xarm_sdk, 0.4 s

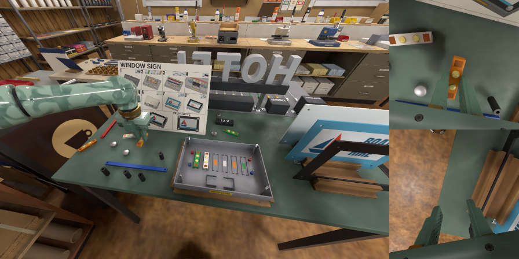R 277 -500 143, 0 0 -100, 93 36 0, 40. L 544 218 50, 0 0 -100, -15 -99 0, 17. Base. Head 0 44. Camera 182 0 447, 72 0 -70, 0 -100 0
right.set_servo_cartesian([276.6, -499.6, 142.5, 179.8, 0.2, 111.0])
right.set_gripper_position(307)
left.set_servo_cartesian([543.7, 218.3, 50.5, 179.7, 0.1, -8.8])
left.set_gripper_position(129)
base.move(0.0, 0.0, 0.0)
head.move(0.1, 44.0)

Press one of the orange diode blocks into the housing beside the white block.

right.set_servo_cartesian([276.6, -499.7, 142.4, 179.8, 0.2, 111.0])
left.set_servo_cartesian([525.6, 153.5, 97.4, 179.8, 0.2, -8.8])
left.set_gripper_position(0)
base.move(-0.1, -0.1, 0.0)
